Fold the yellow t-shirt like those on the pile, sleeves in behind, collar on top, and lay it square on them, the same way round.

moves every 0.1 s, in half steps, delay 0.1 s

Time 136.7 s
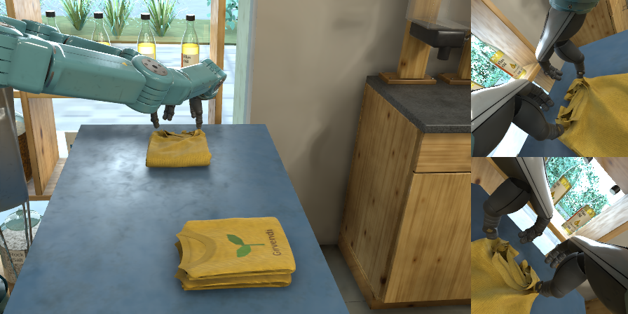C527 R477640583500598518478483596041t515519624i522575625m504575625e457584489 L452640580503600507455508411041t515481624i521425625m504425626e370586577

R506484483496498501500 L500484483500490500500
R506488477496498501500 L499488478503490499500
R507488473495498502500 L498488476503490499500
R506490470e527492471 L497492471502490501500
R507492468497498501500 L497494467502490501500
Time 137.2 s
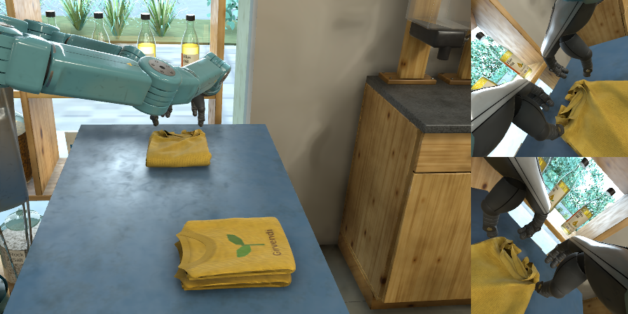C527 R479636578498599514477486596042t515518624i522575625m504575625e462583483 L452636574503600509464509407041t515482624i521425625m504425626e373585575

R507496467496498501500 L495498465502490501500
R507500467496498501500 L495500465501492498500
R507502468 L496502469501494498500e512500485
R506502470497498501500 L497502471500494500500
R504502476 L498502474502494501500
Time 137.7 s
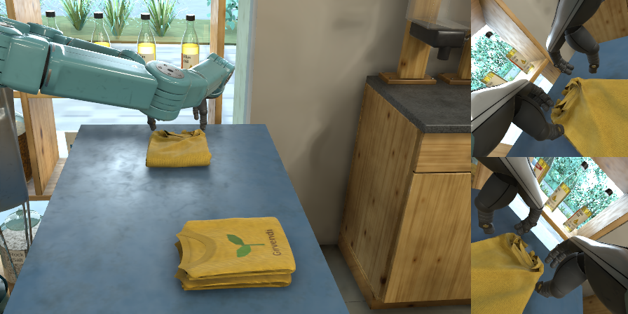C527 R481636569498599511475488596042t515518624i522575625m504575625e467582475 L451636566503599510471511405041t515482624i521425625m504425626e376586570

R503502480 L497502478
R504502489497500501500 L498502489500498500500
hold
R499500502500500500500
L500500500
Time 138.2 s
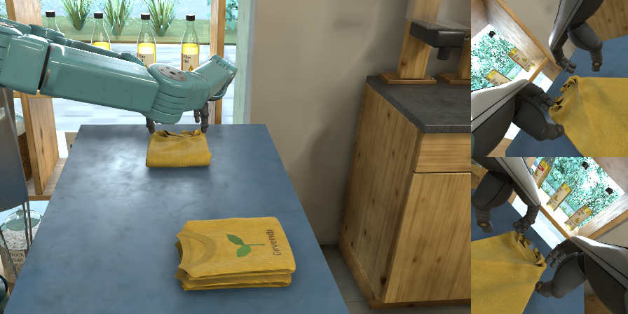C527 R482636565497599510475490596042t515518624i522575625m504575625e469582471 L451636562503599510473511404041t515482624i521425625m504425626e378586567

hold
B499499500
B494492500
R501500498 B485480500
B477469501
